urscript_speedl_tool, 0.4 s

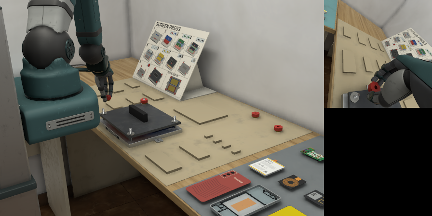R -214 465 1331, 2 99 12, 18 -12 98, 21, tips 15 29 124, 24 64 125, 7 65 126. Base. Camera 568, -1 36 93, 100 3 0

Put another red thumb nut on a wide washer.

speedl(in_tool([0.001, 0.000, 0.000, 0.00, 0.00, 0.00]), a=5)
rq_move(239)
set_thumb([0.000, 0.000, 0.000])
set_index([0.000, 0.000, 0.000])
set_middle([-0.002, -0.002, -0.003])
set_base([-0.042, 0.000, 0.000])
